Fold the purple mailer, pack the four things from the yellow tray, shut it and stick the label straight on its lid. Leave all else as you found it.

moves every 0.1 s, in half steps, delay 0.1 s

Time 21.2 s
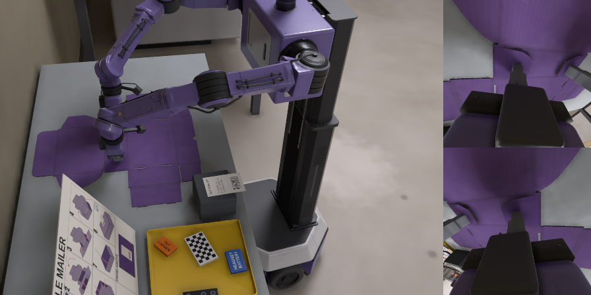C544 R416780575504596473485527595000e459694651 L422780538496596527485473595000e498690512

hold
hold
R500490503496500498500 L500492497506500501500
R498472511489500496500 L500474490510500500500
R496454525485500496500 L503456478516500501500
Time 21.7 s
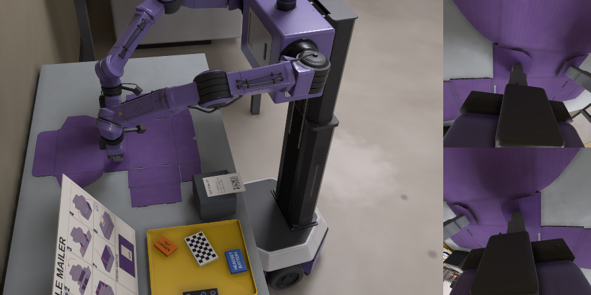C544 R416780575503596473485527595000e459694651 L422781538495596527485473595000e498690512

R493442540480500497500 L506444465517500502500
R493442558 L510446450515500504500
R493452570 L513454438
R501470582508500501500e511472564 L529466421497500500500
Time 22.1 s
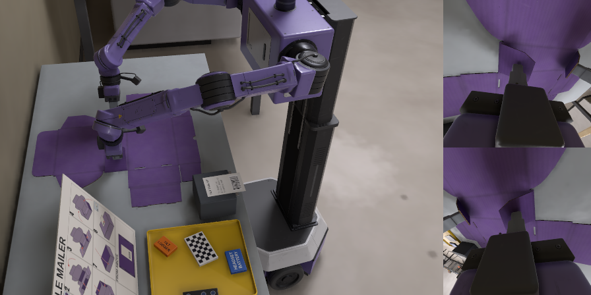C544 R415773580505593465486536592000e459690661 L422774533495594535486465593000e501686505

R521486584524498502500e513464550 L551480412484500495500e537452450
R563496568531498504500e512452536 L579490416474498495500e546432448
R602504543534500505500e511444522 L602500429468496494500e552420453
R630510513528500504500e508446501 L621508452471494494500
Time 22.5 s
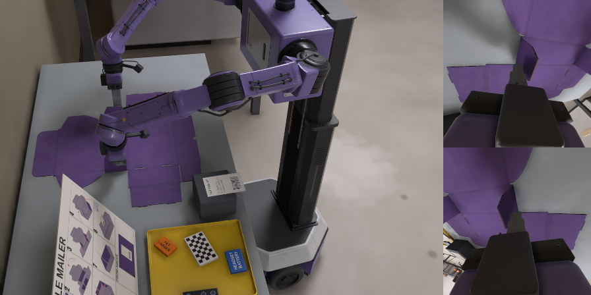C544 R417769592504596472485529595000e461685670 L428769520495595530485470594000e506680497

R639516489525500504500e504450479 L633512471472492493500
R641522472521500502500e500456457 L638516481475490494500
R641524462520500503500e497462440 L640518487475488494500
R642524459517500502500 L643518488475488494500
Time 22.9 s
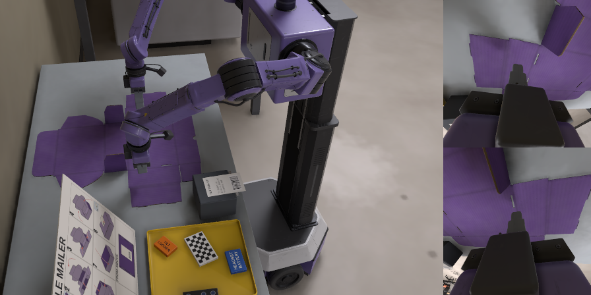C544 R438771592502599486485514598000e462677669 L448771514497599515481485597000e515666492

R640524457517500502500 L643518491475488494500
R631522462516500501500 L634516489475490494500
R616520465513500500500e505482414 L620514490478490494500
R588516474510500500500e505492434 L594510492484492495500
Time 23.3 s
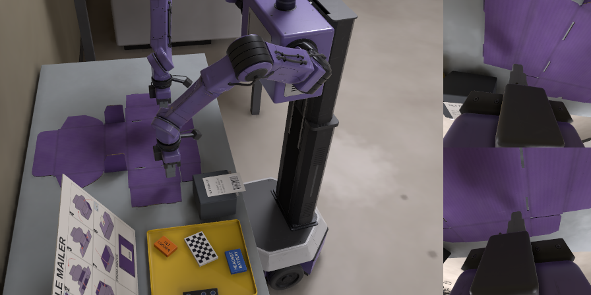C544 R459775585500600495485505599000e462671656 L469774512499600501474498597000e520653496

R563512480 L565506494489494496500
R537506490504500499500 L538504497
hold
hold
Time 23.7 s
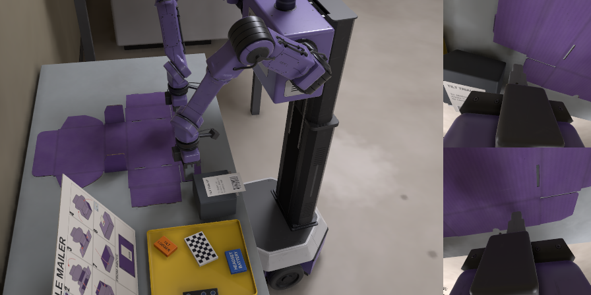C544 R471777582500600500485500599000e463670647 L481775511501600494471506596000e521647503

hold
hold
R502516499 L504522502
R504530499 L504542502
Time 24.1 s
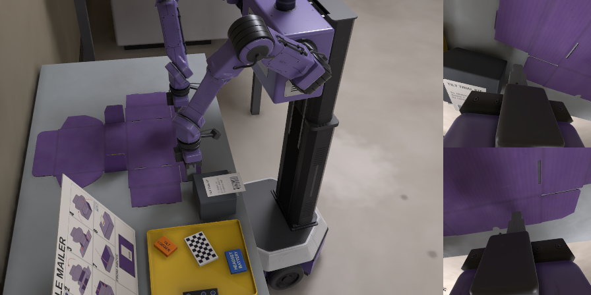C544 R472777582500600500485500599000e463670646 L482775511501600494471506595000e520647503

R503536500 L506550501
R501530502 L503540500
R501520502 L500524500
L501512502
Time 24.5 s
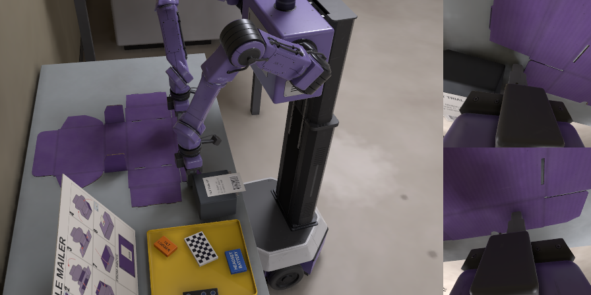C544 R472782581500600500485500599000e462672645 L483782511502600494471507595000e516650505

L500504507
R503506500500498500500 L498500511
L496500515500500497500
L496500515501500494500
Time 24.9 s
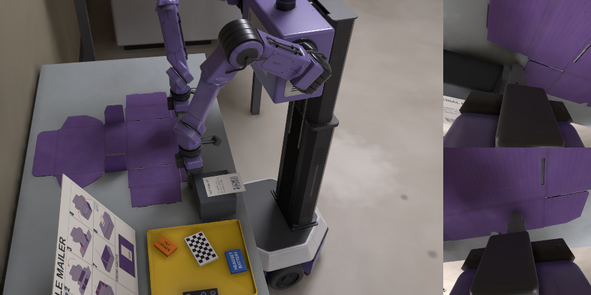C544 R472782581500600500485500599000e462672644 L483783512501600494471506595000e515651506

L498498511502500489500
L498498511502500483500
L497496510508498474500
L497496510512498466500
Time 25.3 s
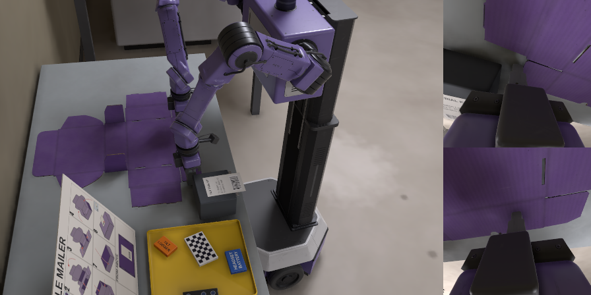C544 R472782582500600500484499599000e462672644 L483783513508599493472509595000e514652505

L499494508519496458500e500558443
L499494508520500457500
L498494507522510469500
L496494508521522482500
